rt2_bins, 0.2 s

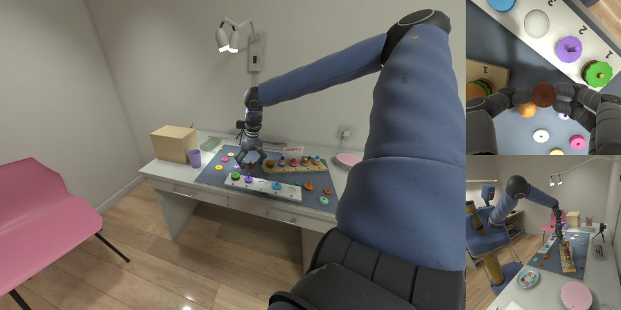R 608 -543 52, 0 0 -100, 36 93 0, 34, tips 0 -30 158, 15 27 160, -15 26 160. Base. Head -37 31. Camera 126 -61 534, 68 -52 -52, -60 -80 0

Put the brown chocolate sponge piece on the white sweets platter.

0 119 129 140 128 128 155 224 128 129 128 128 127 128 128 127 128 128 128 128 128 128
